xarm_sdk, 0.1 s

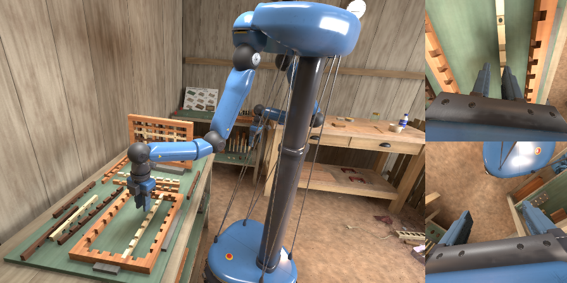R 185 -200 942, 0 0 -100, 0 100 0, 94. L 207 651 923, 0 1 -100, -97 -24 0, 24. Base. Camera -377 1008 1472, 56 -74 -38, -78 -62 6
right.set_servo_cartesian([184.9, -199.8, 942.1, -180.0, 0.1, -179.8])
right.set_gripper_position(850)
left.set_servo_cartesian([207.3, 650.9, 923.1, -179.7, 0.4, -75.9])
left.set_gripper_position(219)
base.move(0.0, 0.0, 0.0)

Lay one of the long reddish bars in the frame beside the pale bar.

right.set_servo_cartesian([185.0, -199.7, 942.1, -180.0, 0.1, -179.8])
left.set_servo_cartesian([237.3, 632.6, 928.9, -179.7, 0.4, -85.3])
base.move(0.0, -0.1, 0.0)
